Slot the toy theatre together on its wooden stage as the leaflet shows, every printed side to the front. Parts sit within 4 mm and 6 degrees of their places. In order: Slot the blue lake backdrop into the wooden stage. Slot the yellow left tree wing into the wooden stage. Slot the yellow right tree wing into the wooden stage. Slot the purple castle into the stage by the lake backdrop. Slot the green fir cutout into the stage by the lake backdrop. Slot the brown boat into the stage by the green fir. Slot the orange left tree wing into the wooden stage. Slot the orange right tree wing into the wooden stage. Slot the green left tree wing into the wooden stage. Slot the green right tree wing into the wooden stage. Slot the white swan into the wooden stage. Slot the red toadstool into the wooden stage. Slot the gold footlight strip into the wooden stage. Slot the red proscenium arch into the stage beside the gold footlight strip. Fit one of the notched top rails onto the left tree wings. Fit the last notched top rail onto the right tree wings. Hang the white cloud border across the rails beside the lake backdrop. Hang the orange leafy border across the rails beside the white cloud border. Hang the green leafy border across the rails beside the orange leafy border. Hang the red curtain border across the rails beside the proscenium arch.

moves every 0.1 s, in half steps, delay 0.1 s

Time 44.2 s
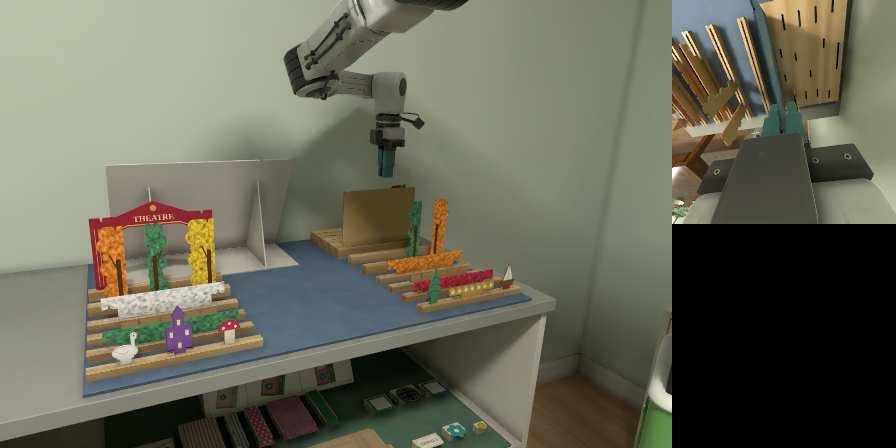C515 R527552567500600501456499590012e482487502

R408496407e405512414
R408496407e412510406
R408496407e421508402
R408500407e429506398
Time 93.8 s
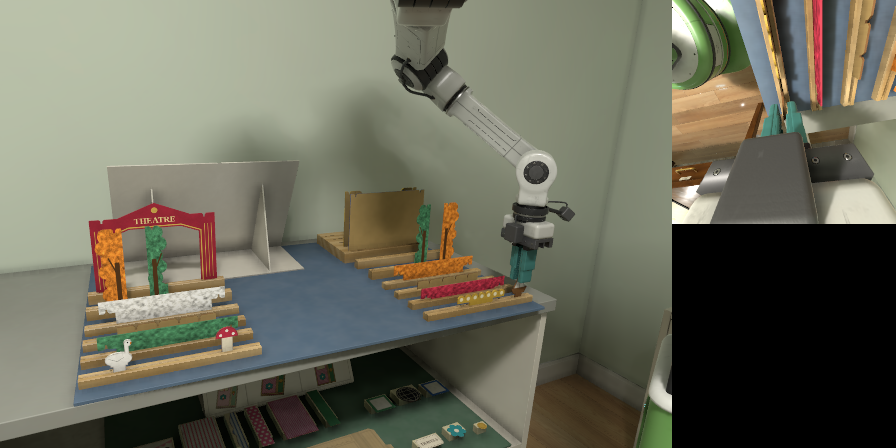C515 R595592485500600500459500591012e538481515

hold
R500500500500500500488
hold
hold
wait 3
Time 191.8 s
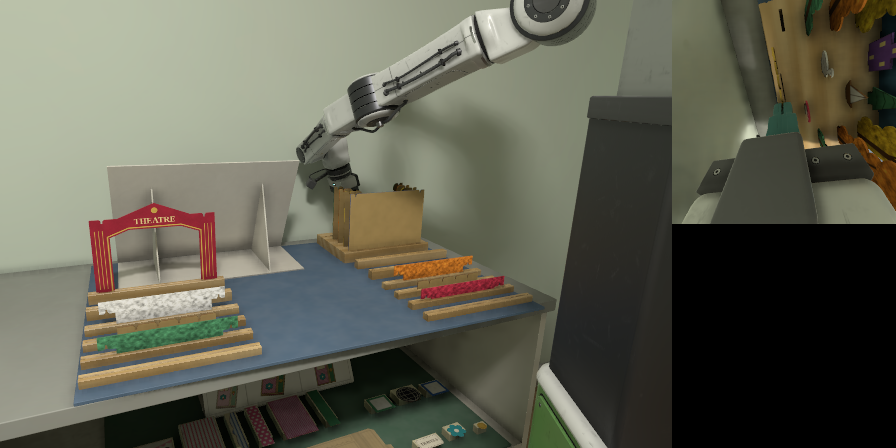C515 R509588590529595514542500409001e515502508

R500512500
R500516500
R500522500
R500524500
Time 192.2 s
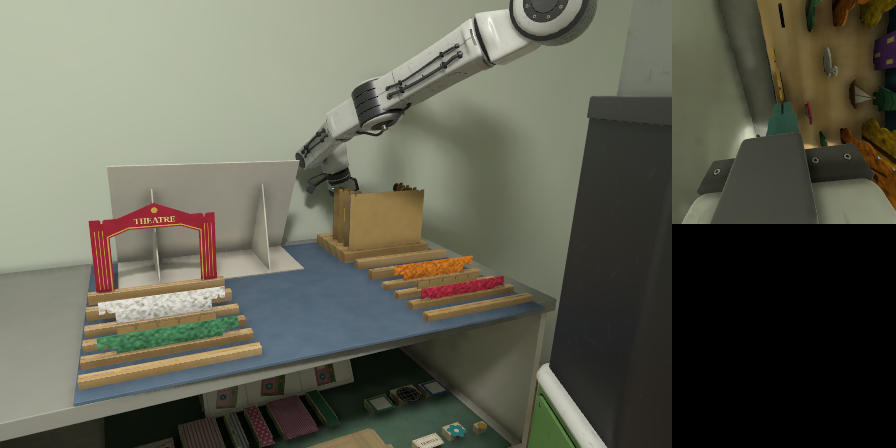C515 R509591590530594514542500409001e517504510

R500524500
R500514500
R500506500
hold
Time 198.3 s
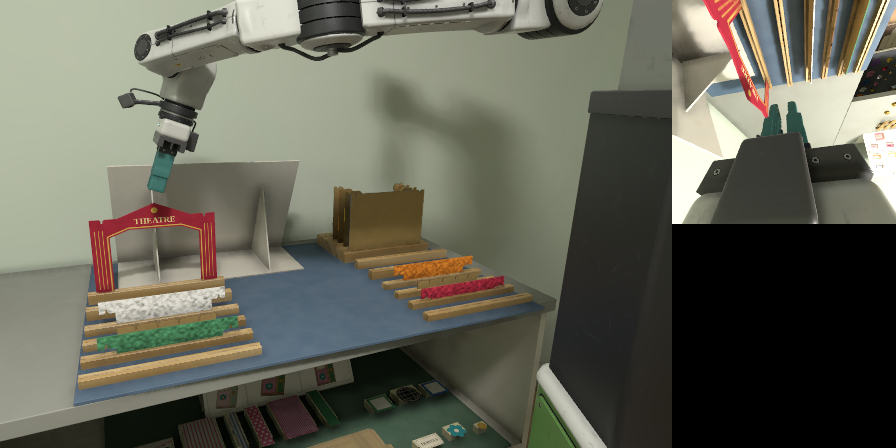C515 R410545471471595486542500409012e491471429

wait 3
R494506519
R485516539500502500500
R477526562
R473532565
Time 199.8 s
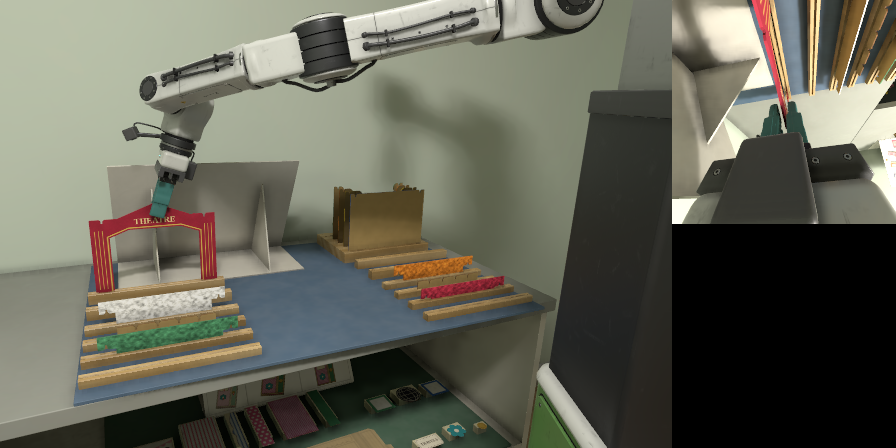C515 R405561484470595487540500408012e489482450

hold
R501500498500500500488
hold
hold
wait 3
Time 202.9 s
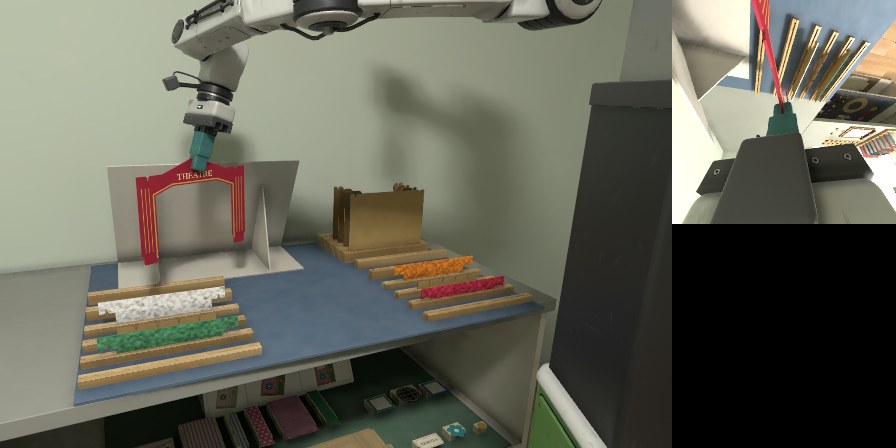C515 R433536482481594473583501445001e490463430

R612472508501424498500e502494490
R610476514501424498500e502508495
R605474520501424498500e500502500
R602476526499424497500e499500502
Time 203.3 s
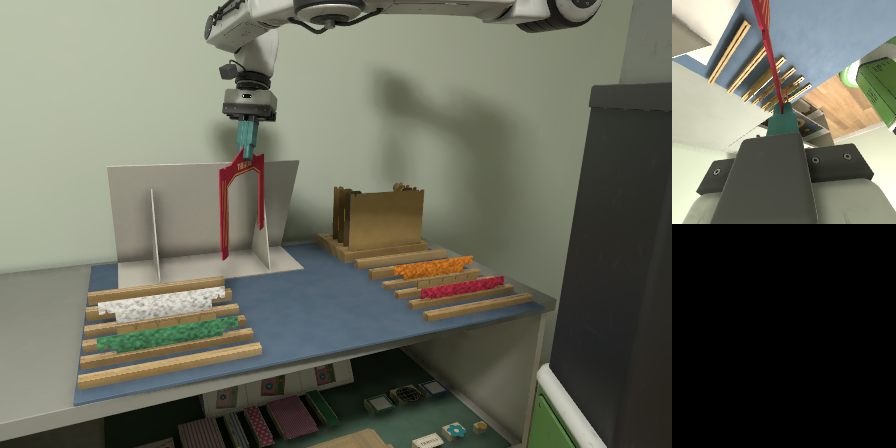C515 R453531483495595468599501489001e491463428

R598478530499424497500e500510500
R593476537501426498500e500520504
R587478541501426498500e501524503
R583478545501424498500e500522504
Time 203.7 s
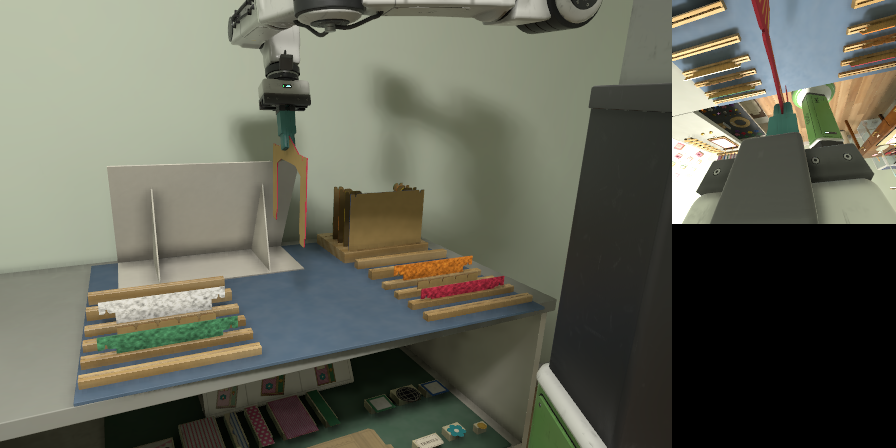C515 R474526489513595471591501542001e491464428

R578478550499424497500
R574476559501424498500
R568476563501426498500
R563478565501426498500e498516519
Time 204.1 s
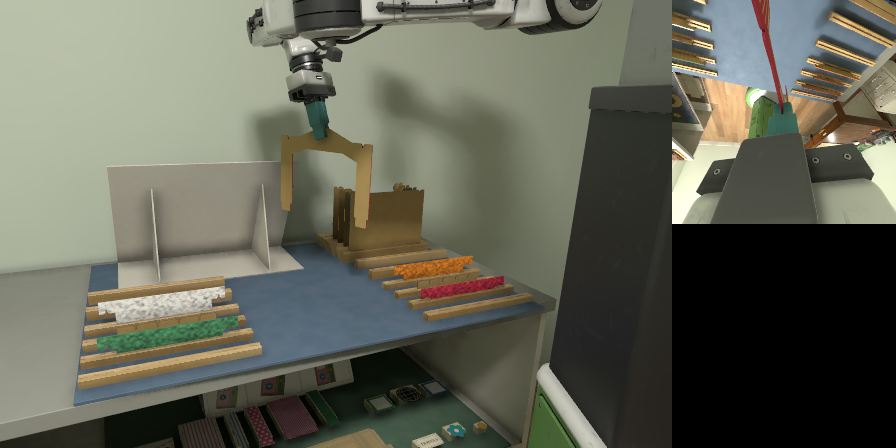C515 R490521500526595482555501583001e491469430

R558478572501426498500e497510523
R554476576501426498500e495506526
R548478580501426498500e494504528
R541476584502424501500
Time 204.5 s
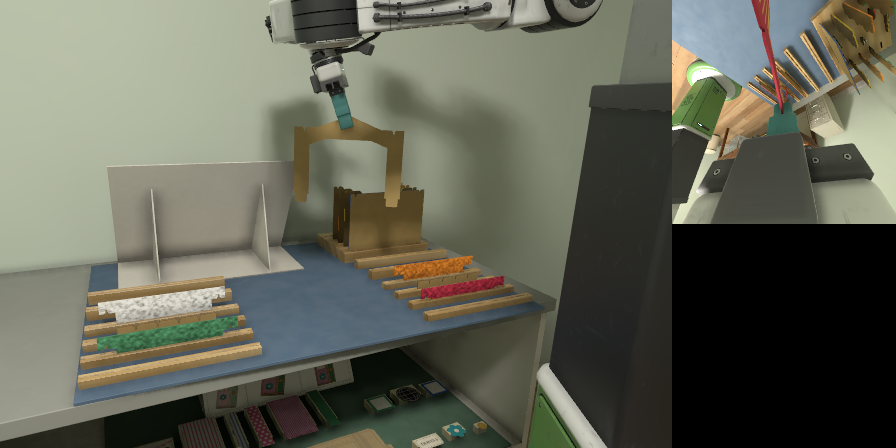C515 R503516515532595498505501600001e490471434

R537476589502430501500
R534476601503456499500
R533476613501482498500e489478604
R527476621500496500500e494472622
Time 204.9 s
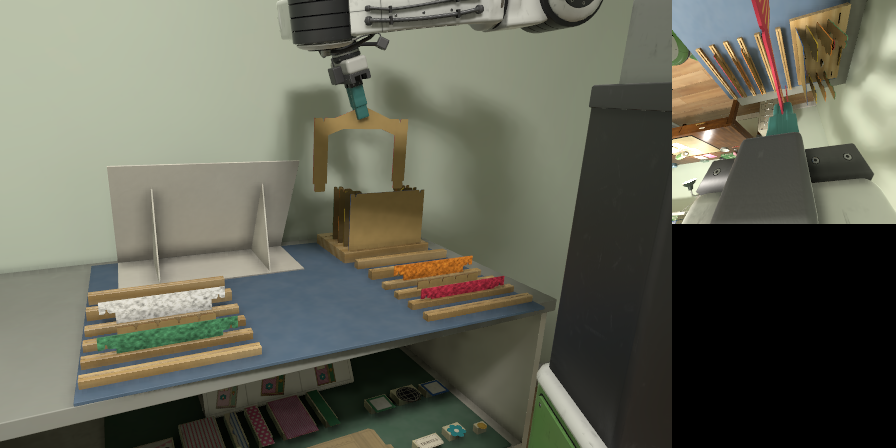C515 R511511534530595513460500592001e488470445

R522480623e504482624
R516488625e517516628
R509496627e528522629
R503508626e537518624
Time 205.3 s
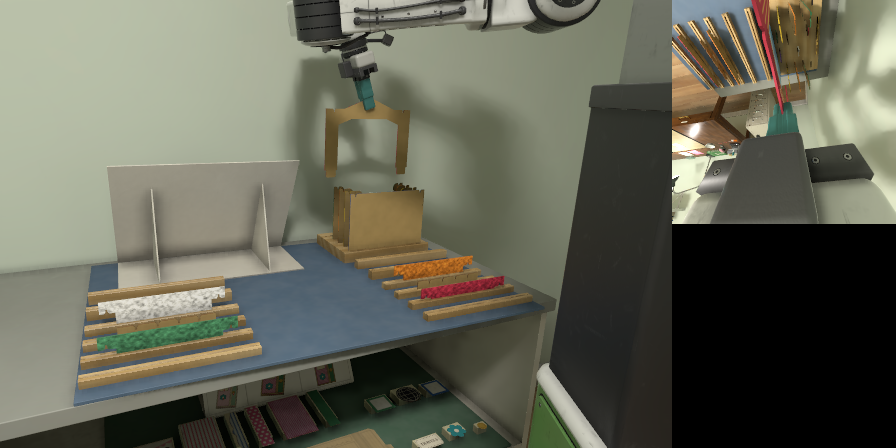C515 R516507560530595513458501591001e489468472

R499520620e541506610
R497542595e539516585
R495562566e533532558
R495588531e521548522
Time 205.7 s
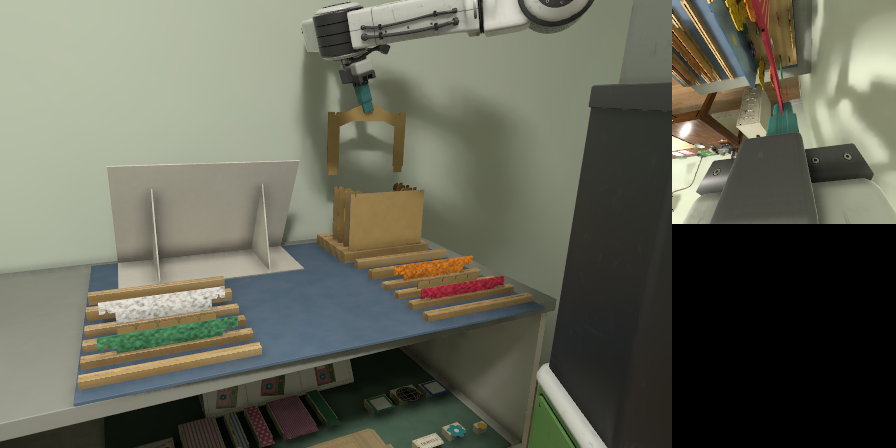C515 R516513586530594513458501591001e499473498

R496610509e513556499
R496620498e512562492
R498618499e516560494
R498592499e515546496
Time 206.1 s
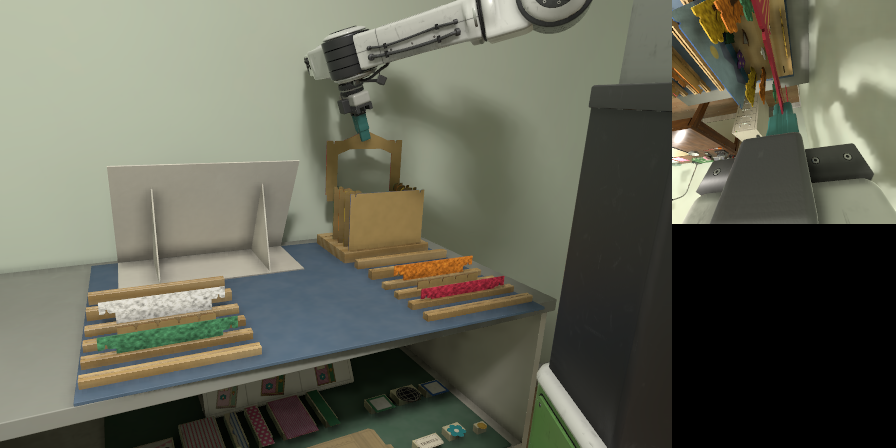C515 R516536588530594513458500591001e502485498

R501560498e510528498
R499532497
R500518500
R498506499
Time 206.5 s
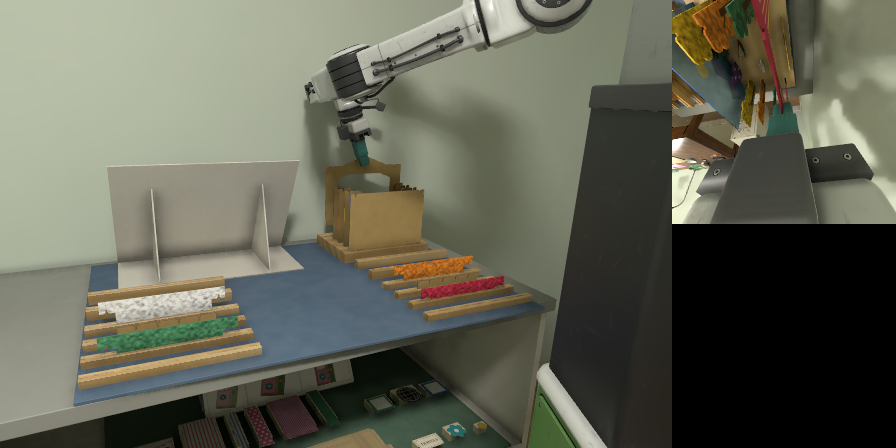C515 R516548588530594513458500591001e504489498

hold
hold
hold
hold
R500512500
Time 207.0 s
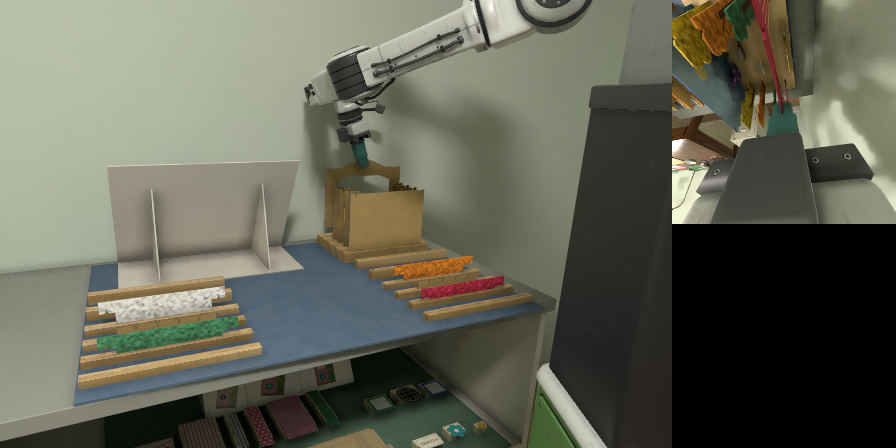C515 R516549588530595514458500591001e504489498

R500524500
R500528500
R500524500
R500522500
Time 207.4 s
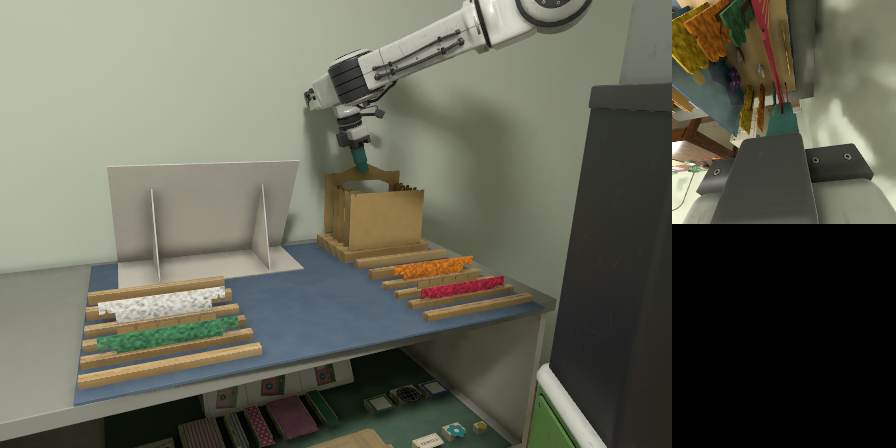C515 R516553588530595514458500591001e505491498

R500522500
R500524500
R500524500
R500514500
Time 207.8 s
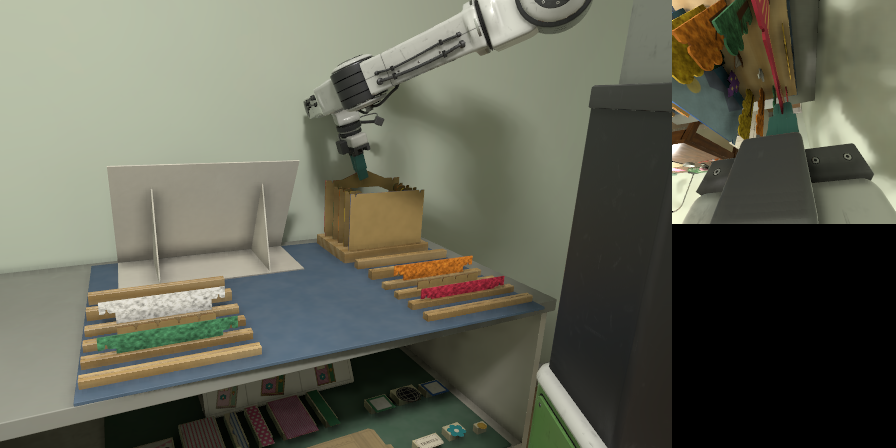C515 R516558588530594514458500591001e506494498

hold
hold
R501500498502500501511
hold
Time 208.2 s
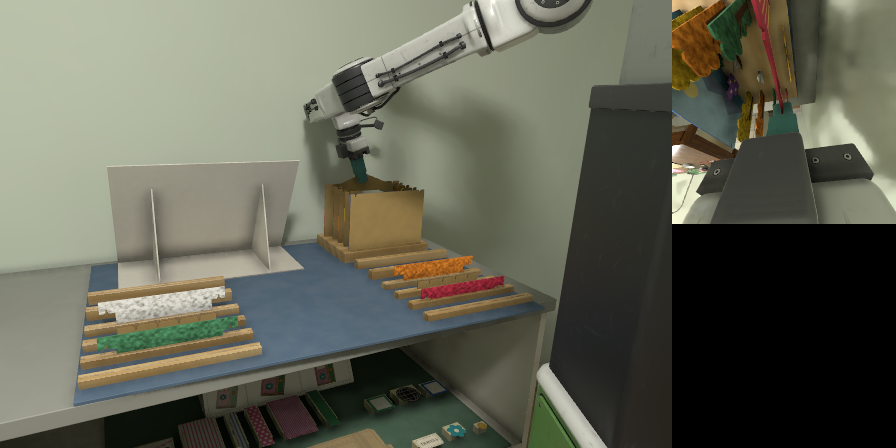C515 R516560588530594514458500591001e507495499

hold
hold
hold
hold
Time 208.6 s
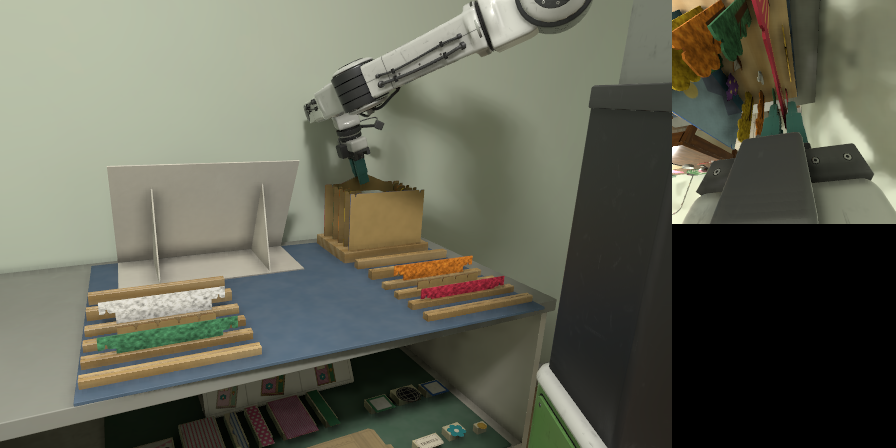C515 R516560588530594514458499591012e507495498

hold
hold
hold
R500476500
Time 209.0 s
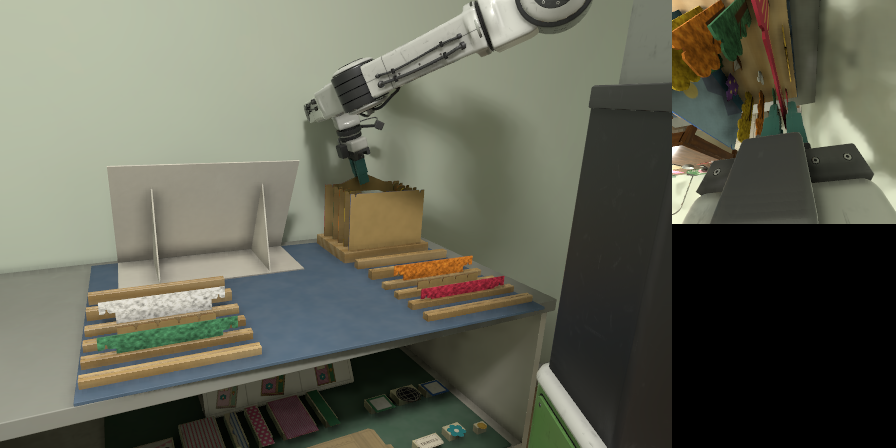C515 R516560588530594514458499591012e507495498

R500452500
R500424500e481460498
R499410497e477452497
R490416483497500501500
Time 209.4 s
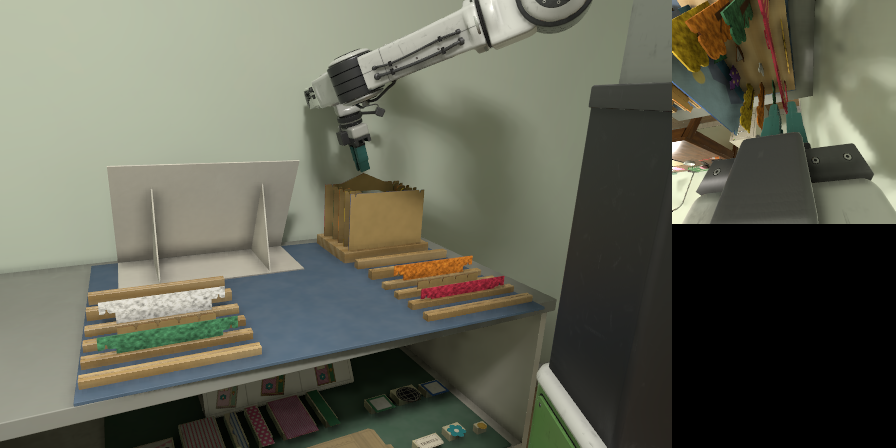C515 R516548588529594514458499591012e504491497

R480438461497500503500
R463462431498500505500
R446484404497500507500e462494413
R439502390494500508500e465498401
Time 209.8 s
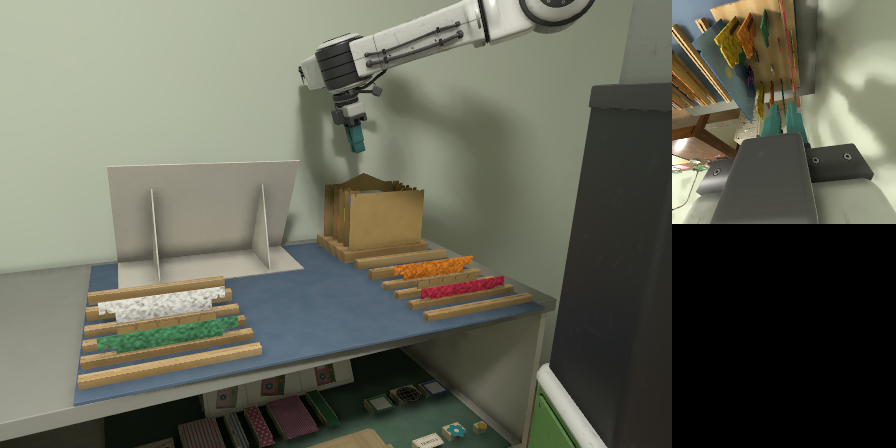C515 R510537577526596513458499591012e498485490

R438512387494500508500e473502398
R438520387494500508500e481508400
R438524387494500508500e487506400
R438528387496500509500e493506403
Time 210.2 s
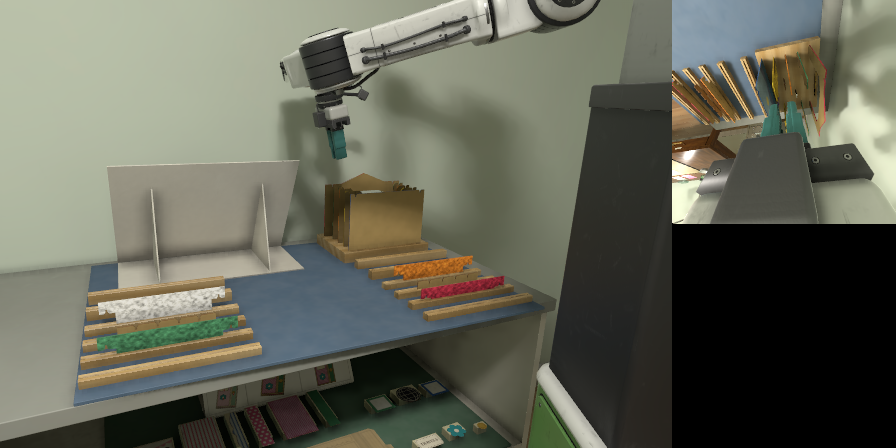C515 R497539554520598510458500591012e492485468

R438530389496500509500e499506403
R439532390494500508500e504504408
R441532391494500508500
R439532390493500510500
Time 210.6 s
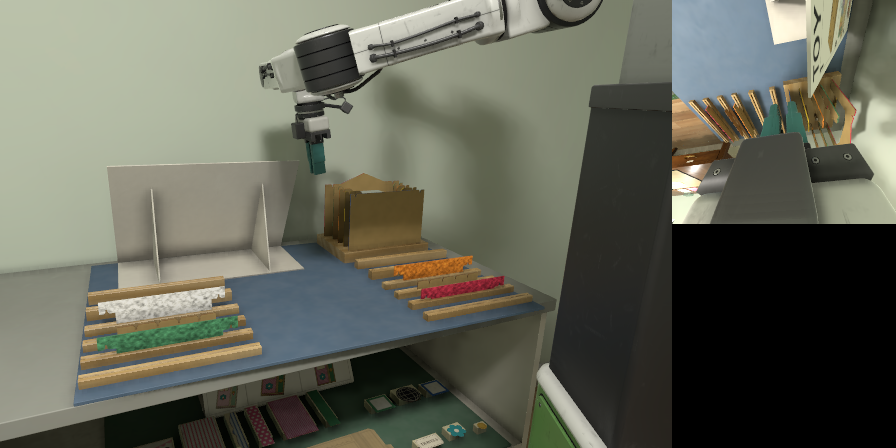C515 R484546530513599507458499591012e492486448

R439534390493500510500
R440534393496502509500e518500425
R441536391496500509500e520496426
R439534390496500509500e522496431
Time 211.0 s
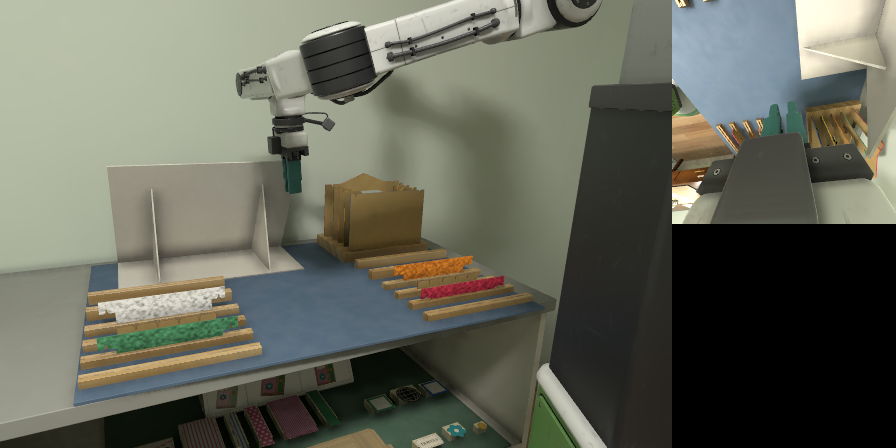C515 R469554504505600503458499591012e496487426

R439536392494500508500
R440536393494500508500
R441536391495500511500
R441534391495500511500e526500452
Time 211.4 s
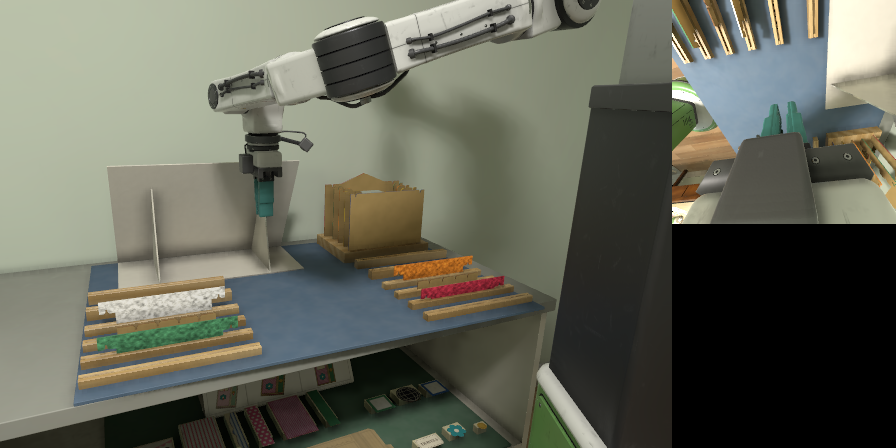C515 R458561484500600500458500591012e500488417

R440536393496500509500e522498460
R439536392496500509500e521502468
R441536391495500511500e522508470
R440536393495500511500e516506479
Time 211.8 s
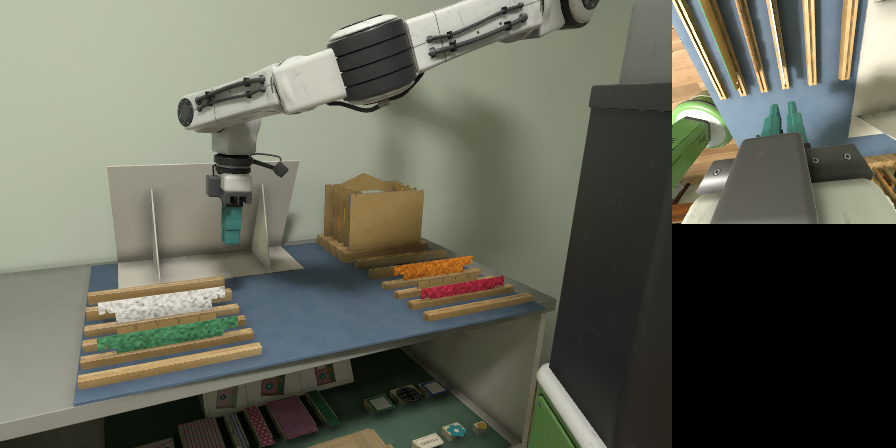C515 R443570458492600497458500591012e507489406

R441538395496500509500
R445536401496500509500
R453532414496500509500
R469526442
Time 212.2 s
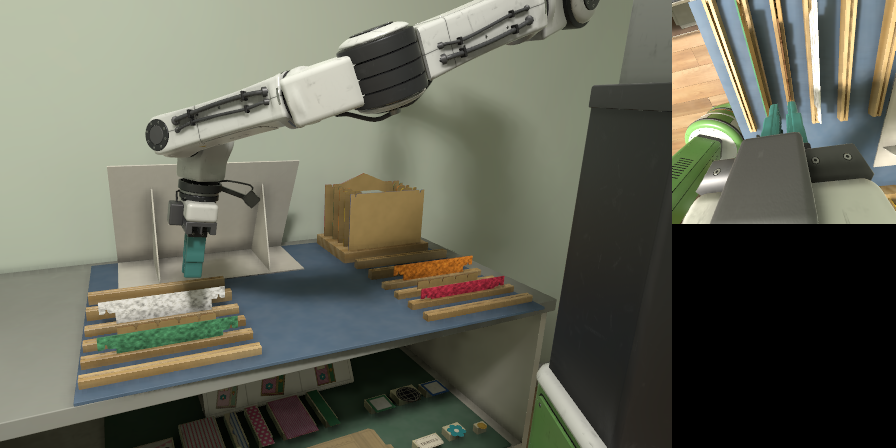C515 R433577439487599494458500591012e509491404

R484522471
R494514493499500502500
R498508499
hold
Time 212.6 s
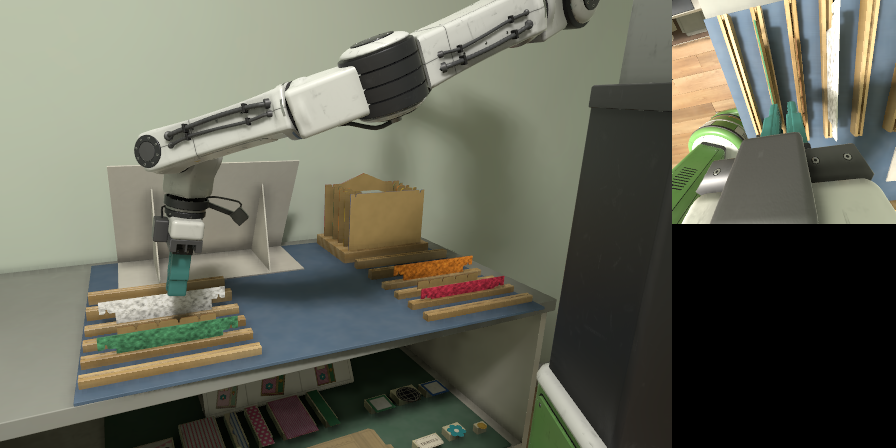C515 R430581433485599493458500591012e509494406

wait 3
R500500500
hold
hold
R495518511
R489538524
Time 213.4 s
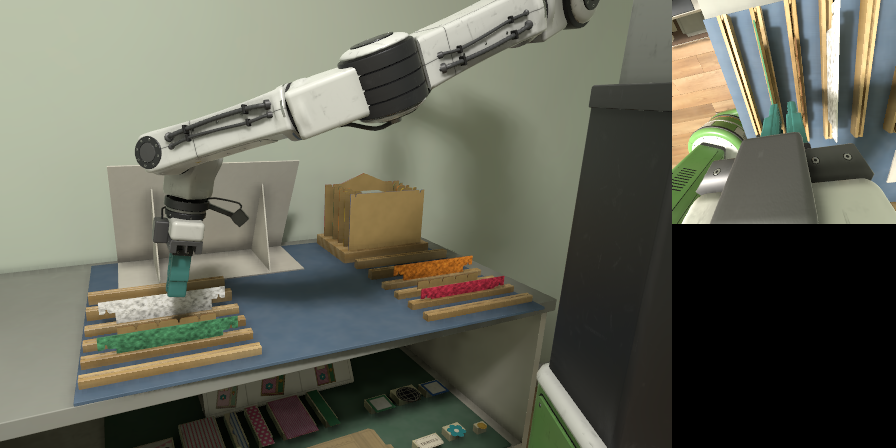C515 R430582433485599493458500591012e509495407

R486558536500502500500
R485564535
R489560524
R496546509
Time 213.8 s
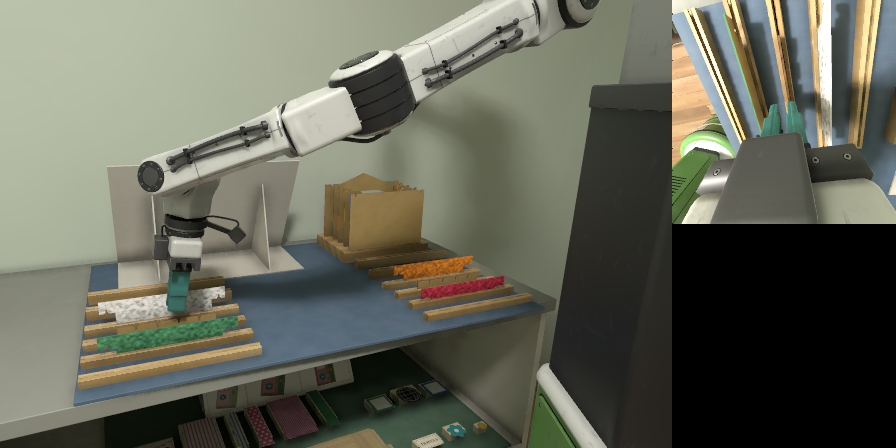C515 R427592440485599494459500591012e506500417

R500526500
R500508500
hold
hold
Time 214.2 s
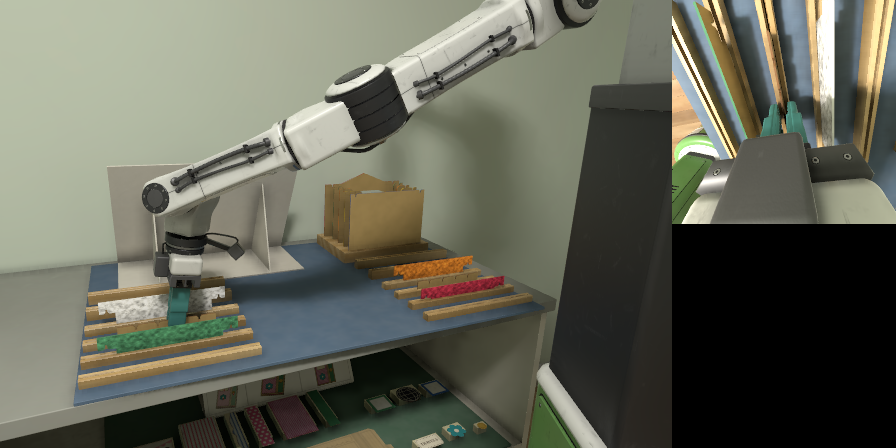C515 R426599441485599493459500591012e505503422

hold
R500500500500500500488
hold
hold
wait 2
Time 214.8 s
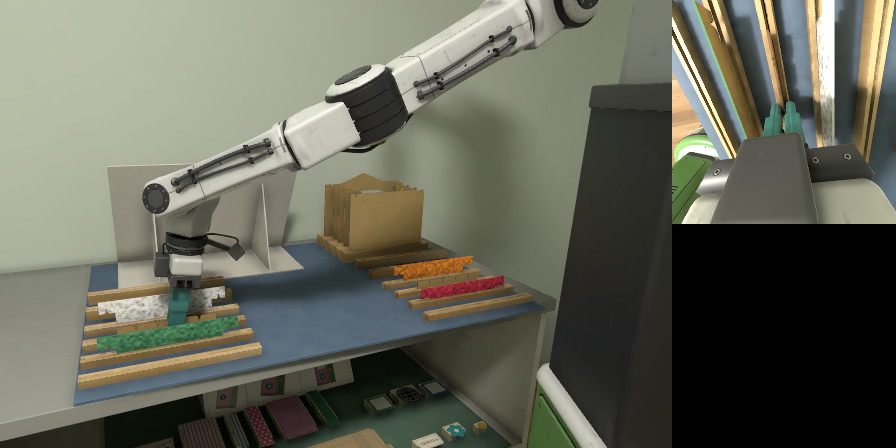C515 R426599441485599493459500591002e505503422

R500498500
hold
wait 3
R500478500e498484484
R500452500e499470467
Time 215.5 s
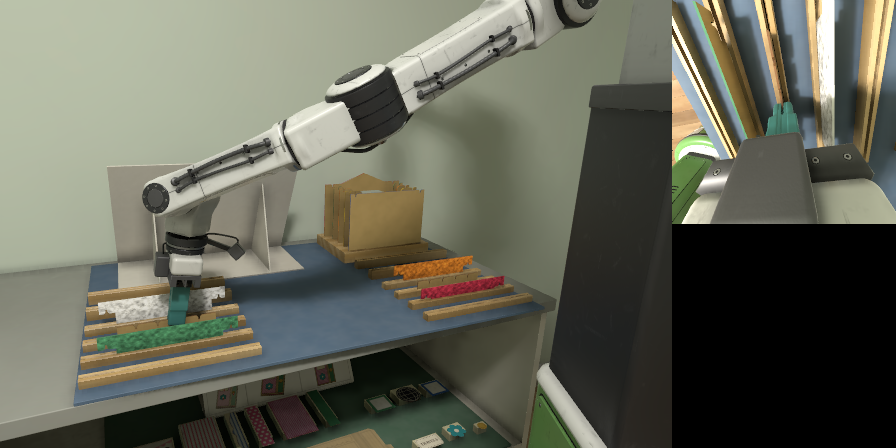C515 R426599441485599493459500591002e505503422

R500420500500500500500e500456452
R504400502e501450448
R516400509501504498500e506450446
R530412520501510498500e512456448
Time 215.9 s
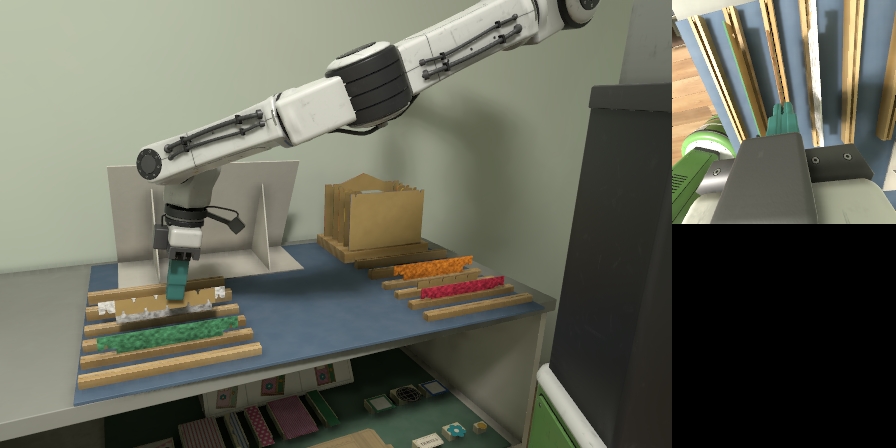C515 R427584441484598493459500591002e505495412

R556428540500518500500e519462447
R580438557500524500500e518468453
R594450570501526498500e520474461
R598458574499528497500
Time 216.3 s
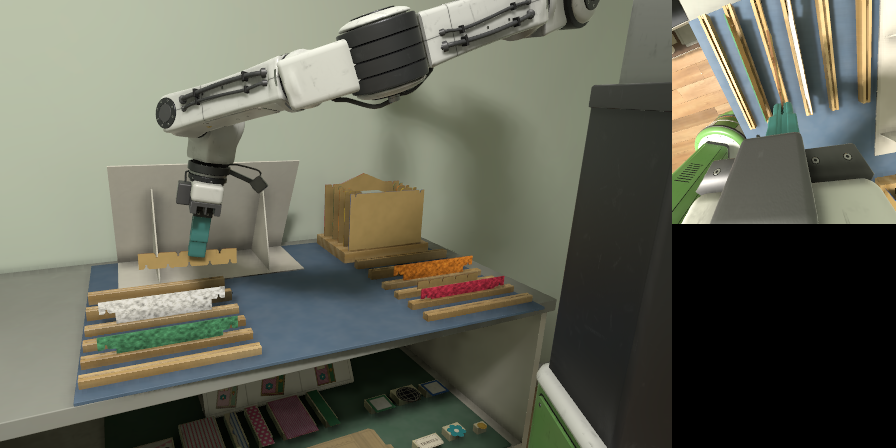C515 R438568449483598495470500596002e509486401

R599466579499530497500
R598472581501530498500
R597476582501530498500e491488505
R596478584501532498500
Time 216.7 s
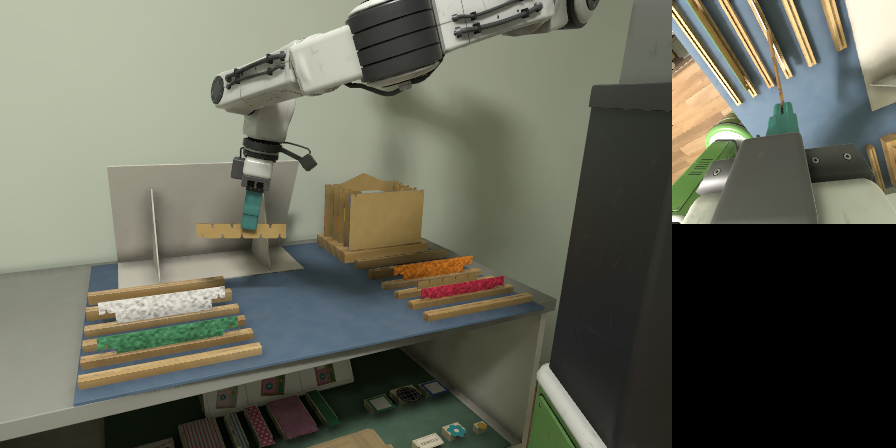C515 R458560465483598499491500600002e511483397

R594480590501532498500
R593482592500530500500
R590482593500532500500
R588484592500532500500e462500562
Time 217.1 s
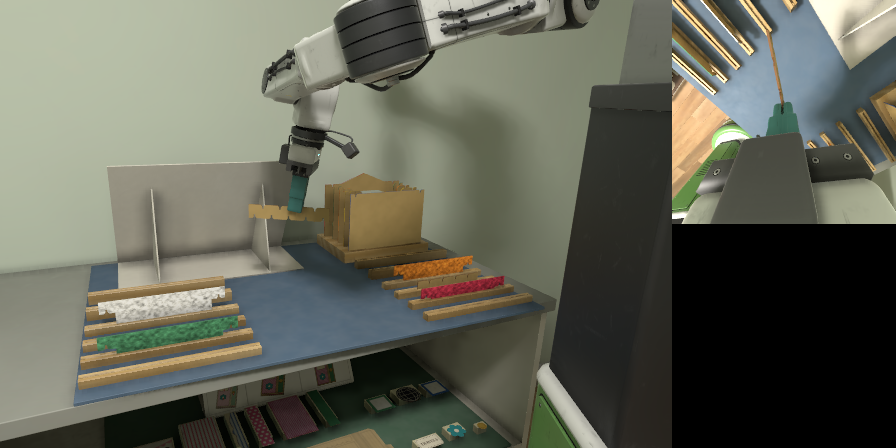C515 R478556483483598503513500599002e507482402

R588486594501530498500e458500575
R587488595499530497500
R583488598500532500500
R581486599500532500500
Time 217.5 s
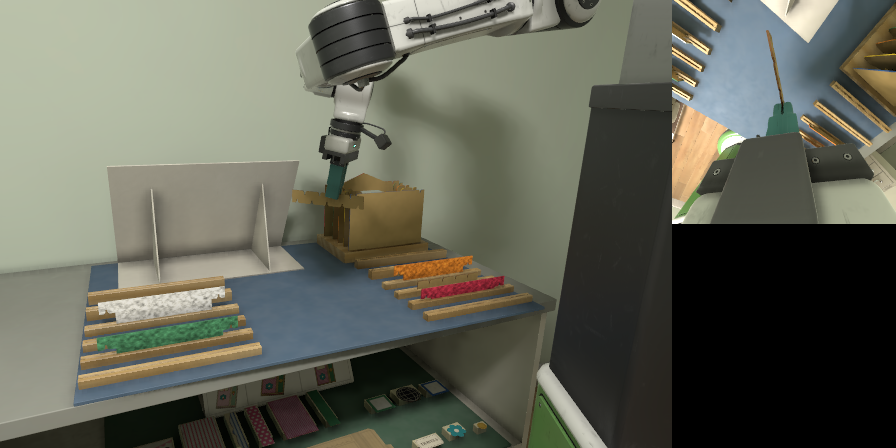C515 R499552505485599506538500592002e496484423

R578486600500530500500
R577488602500530500500e476504623
R576490604502532501500e484502624
R574488605503532499500e495502625
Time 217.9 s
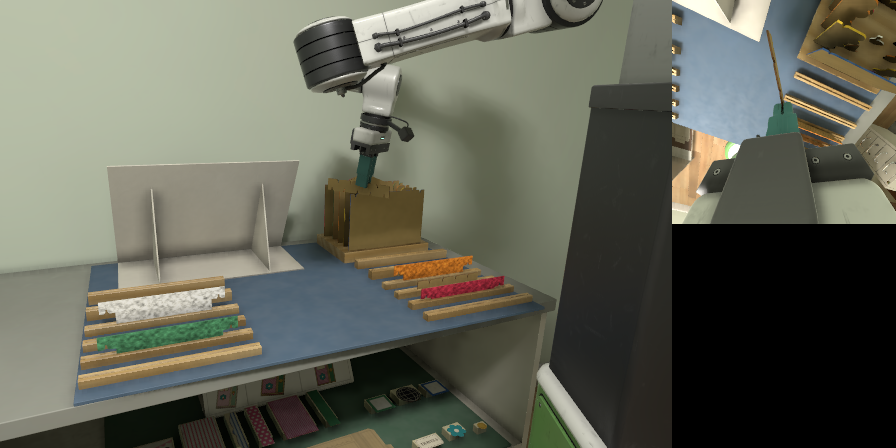C515 R513550524486599509556501583002e492485442

R571490606501530498500e505502627
R568490607500530500500e512498626
R568492609500532500500e521494625
R565490610502530501500
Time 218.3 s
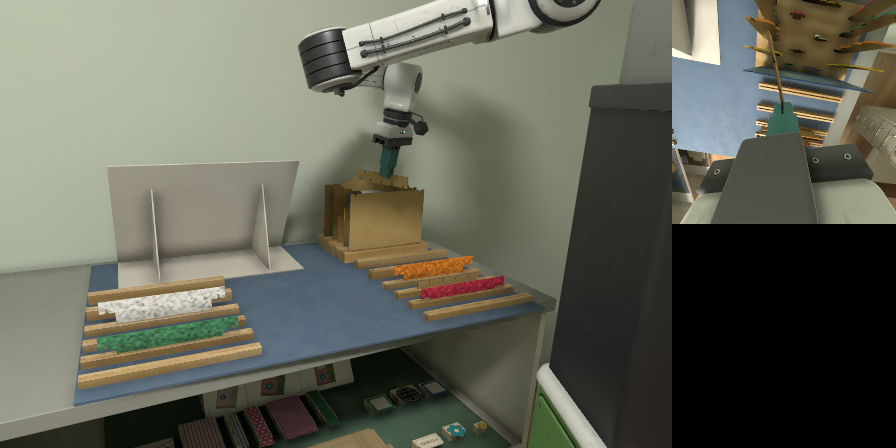C515 R529548547489599512573500568002e492485470

R563492609503530499500
R560494607503530499500
R548500594502526501500e542492589
R536508571502518501500e534494566
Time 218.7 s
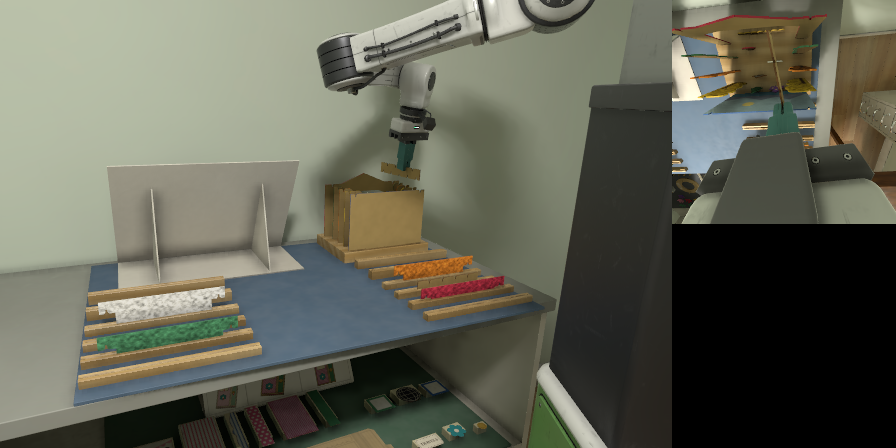C515 R542546570492599514587500550002e500484494

R520516539502510501500
R505524513
R499520502
R498510499
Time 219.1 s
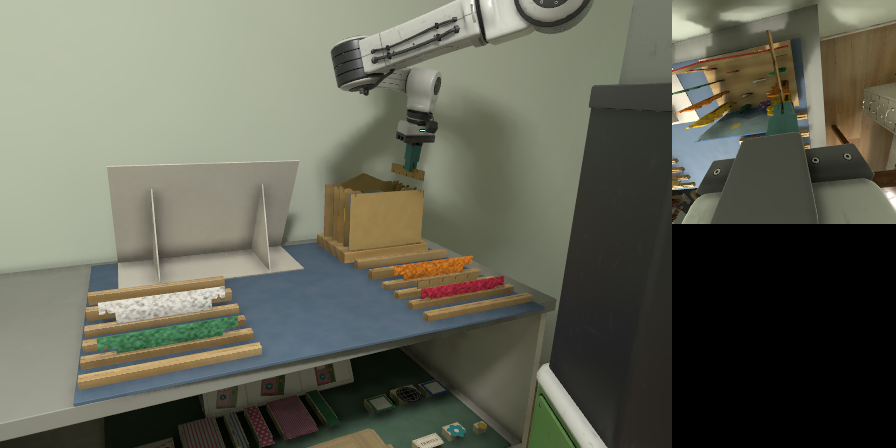C515 R548550580493599515591500542002e505485503

R498502499
hold
hold
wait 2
R501510498499500497500
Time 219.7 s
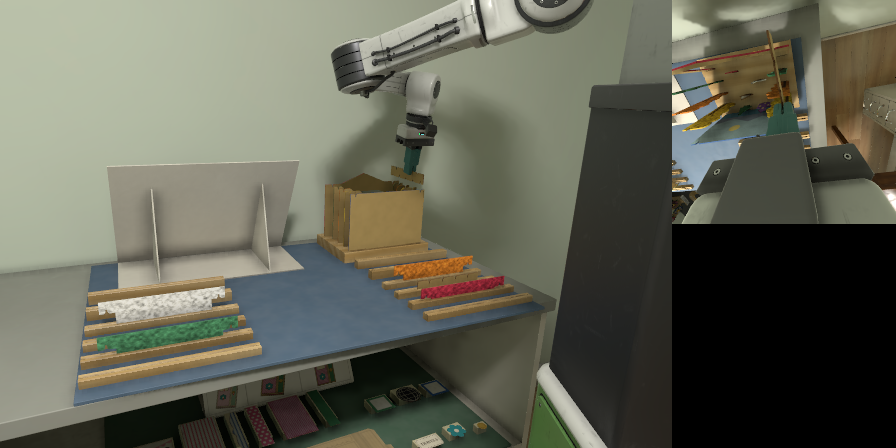C515 R547551580492598516591500542002e505485503

R501520498
R501526498
R500526500
R500524500
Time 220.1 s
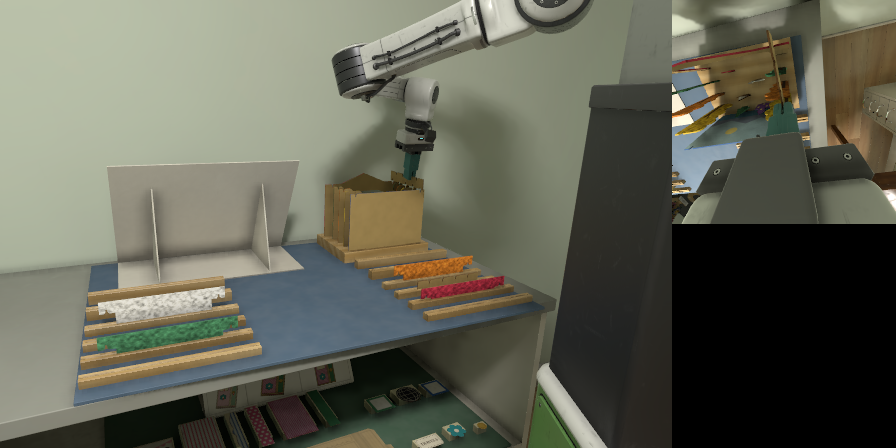C515 R547555580494599515591499542002e506488502

R500522500
hold
R501504498
hold
